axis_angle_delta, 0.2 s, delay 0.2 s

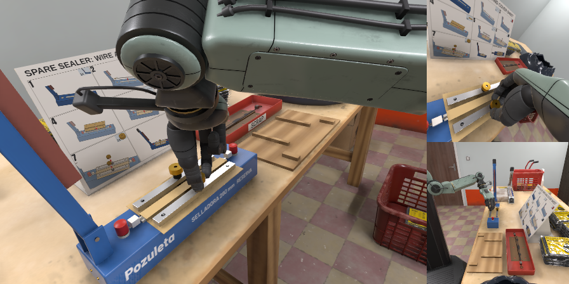R 91 549 99, 0 0 -100, 99 17 0, 16, tips 18 37 148, 31 73 150, 8 72 149, -13 51 68. Base. Camera -239 406 352, 83 28 -48, 27 -96 -9

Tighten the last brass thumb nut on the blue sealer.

position: 0.0 0.2 -0.1; rotation: 0.00 0.00 1.00 19.8; gripper: 1.9; thumb: 0.0 -0.1 0.0; index: 0.0 0.1 0.0; middle: 0.0 0.1 0.0; ring: 0.0 -0.1 0.0
base: 0.0 0.0 0.0
